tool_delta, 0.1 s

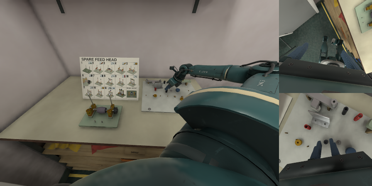R 221 436 582, -27 91 32, 78 1 63, 27. L -316 166 1, 0 100 0, 74 0 67, 110. Base. Head -42 40. Camera 1330, 0 64 77, 100 0 0

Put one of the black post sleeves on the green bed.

R495499515501500499500 L500500500 B500500500 E501500
